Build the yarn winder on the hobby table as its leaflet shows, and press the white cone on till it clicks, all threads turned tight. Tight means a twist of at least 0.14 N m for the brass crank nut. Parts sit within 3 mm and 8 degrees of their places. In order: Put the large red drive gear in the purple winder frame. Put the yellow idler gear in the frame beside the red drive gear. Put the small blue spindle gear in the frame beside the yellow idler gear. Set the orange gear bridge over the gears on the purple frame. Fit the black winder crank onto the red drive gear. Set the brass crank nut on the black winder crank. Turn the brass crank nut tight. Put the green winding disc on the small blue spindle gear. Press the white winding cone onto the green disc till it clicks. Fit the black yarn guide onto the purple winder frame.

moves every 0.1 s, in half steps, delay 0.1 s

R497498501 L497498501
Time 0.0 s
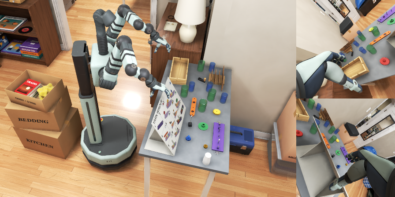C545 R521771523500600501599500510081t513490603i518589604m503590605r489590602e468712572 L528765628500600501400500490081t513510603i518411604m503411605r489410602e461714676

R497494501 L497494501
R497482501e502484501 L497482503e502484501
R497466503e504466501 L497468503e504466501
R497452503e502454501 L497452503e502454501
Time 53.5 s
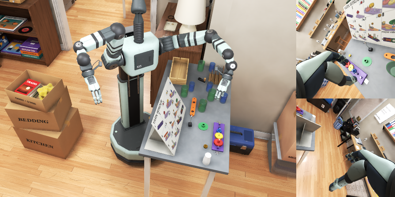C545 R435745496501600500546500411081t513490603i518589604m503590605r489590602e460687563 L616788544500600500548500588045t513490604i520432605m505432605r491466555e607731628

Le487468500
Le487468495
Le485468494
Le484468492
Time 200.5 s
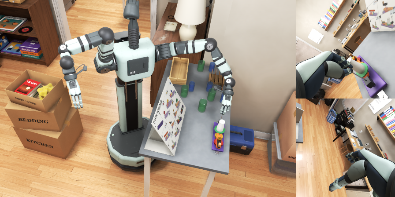C545 R412745487501600500534500406081t513490603i518589604m503590605r489590602e446687551 L624813527491593465524536590000t512466604i521458605m504458605r492464547e602733602

L499516502
L497518501
L497512501
L497504501
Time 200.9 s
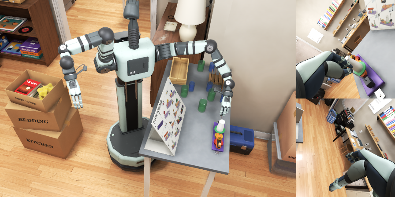C545 R413745487501600500534500406081t513490603i518589604m503590605r489590602e446687551 L624817527491593465524536590000t512466604i521458605m504458605r492464547e603736602

L497500503
L497500503
hold
Lt505484494i495511496m500509495
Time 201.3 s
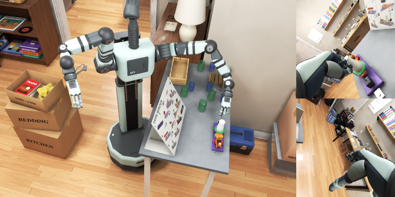C545 R412745488501600500534500406081t513490603i518589604m503590605r489590602e446687551 L624817528492593465524536590000t512466604i521458605m504458606r492464547e603736602

Lt503492497i497505498m500505497
L497498501t500501500i501500500m499500500
Lm500499500
Li502500499m500499500
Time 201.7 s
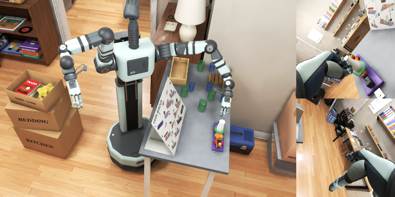C545 R412745487501600500534500406081t513490603i518589604m503590605r489590602e446687551 L624817528491593465524536590000t512467604i521457605m504457606r492464547e603736602

Lt500501500i501499499m500499500
Lm500498500
L497494501t500505500i501494500m499495500
L497492501t501510500i500490501m500490500r500501504
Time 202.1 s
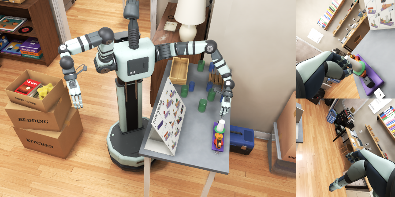C545 R412745487501600500534500406081t513490603i518589604m503590605r489590602e446687551 L624817528491593465524536590001t512469604i522455604m504455606r492464547e603736602

L497484501t501512500i499488501m500488500r500502505
L497472501t501511500i499489500m501488499r500502507
L492454504505500498500t500505500i499493500m501493500
L486438510514500497500i499496500m501496500r500500503
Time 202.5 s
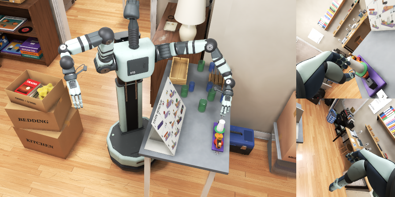C545 R413745487501600500534500406081t513490603i518589604m503590605r489590602e446687551 L624811528492594466524535590026t513481604i521442605m505442605r492467554e601731602

L472420517524500494500r500500502
L457402529535500492500
L449400534540500491500
L452414538537500492500e415402492
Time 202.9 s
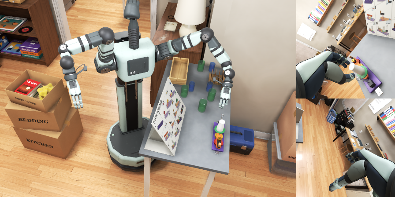C545 R412745487501600500534500406081t513490603i518589604m503590605r489590602e446687551 L617793534497599487526513596028t513481604i520441605m505440605r492467555e587707600

L462438533528500493500e434434499
L476462523
L488480515504500500500
hold
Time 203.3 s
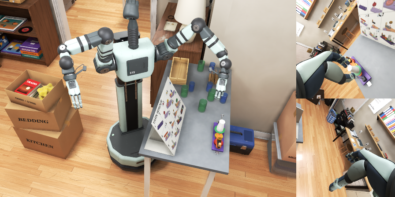C545 R412745487501600500534500406081t513490603i518589604m503590605r489590602e446687551 L611784539500600500526500597028t513481604i520441605m505440605r492467555e578697601

hold
hold
hold
hold
hold
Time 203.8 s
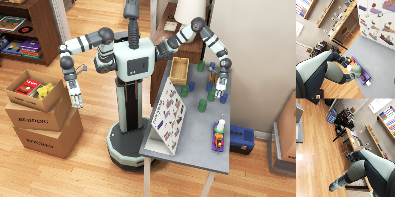C545 R412745487501600500534500406081t513490603i518589604m503590605r489590602e446687551 L611784539500600500526500597028t513481604i520441605m505440605r492467555e577697601

hold
hold
L497498501
hold
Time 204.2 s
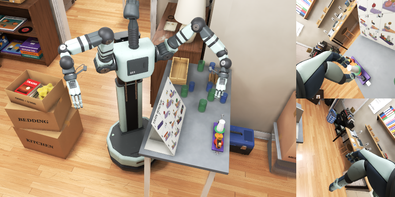C545 R412745487501600500534500406081t513490603i518589604m503590605r489590602e446687551 L611784540500600500526500597028t513481604i520441605m505440605r492467555e577697601

hold
hold
hold
hold
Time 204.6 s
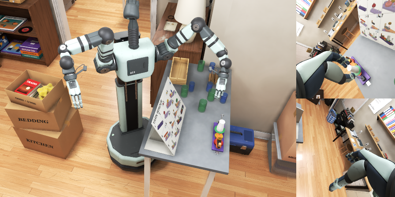C545 R412745487501600500534500406081t513490603i518589604m503590605r489590602e446687551 L611784539500600500526500597028t513481604i520441605m505440605r492467555e577697601

done
